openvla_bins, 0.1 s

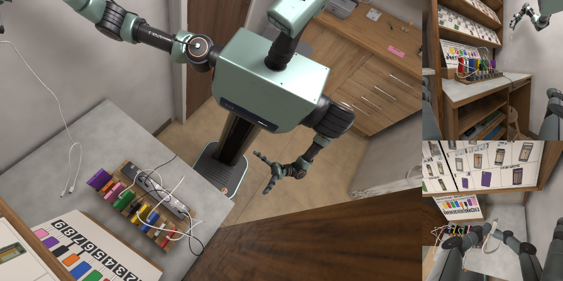R -532 -234 472, -30 90 30, -88 -39 28, 47, tips 0 -10 144, 12 104 128, -12 6 143. L 226 147 964, -94 -4 -33, -12 -88 45, 126, tips 0 96 132, 12 -103 128, -12 -103 128. Base. Camera 1848, 12 -42 -90

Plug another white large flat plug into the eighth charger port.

119 134 132 127 135 134 66 128 128 128 128 128 128 128 128 128 128 128 128 128 128 128 255 128 128 128 128 128 128 128 128 128 128 128 128
